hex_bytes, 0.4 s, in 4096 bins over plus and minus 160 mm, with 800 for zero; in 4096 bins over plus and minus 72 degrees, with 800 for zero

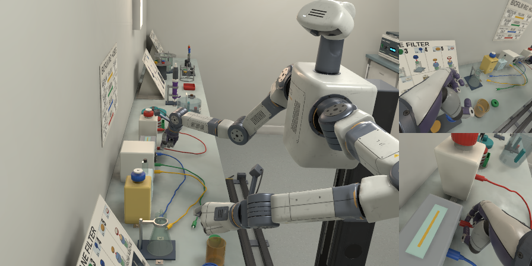R -142 841 1874, -37 90 -24, -2 26 97, 1, tips 14 36 105, 18 59 108, 6 45 63, -10 44 56, -22 42 51. L 80 626 974, 7 71 70, 99 0 -11, 21, tips 17 -22 106, 17 -72 107, 6 -44 74, -10 -40 66, -21 -39 60. Base. Camera 870, 2 37 93, 100 -6 0

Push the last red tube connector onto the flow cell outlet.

8367E2817800800800FE7800800800800800800800800800800800800800800800800800800800800800C7F800800800800800800800800800800800800800800800800800800
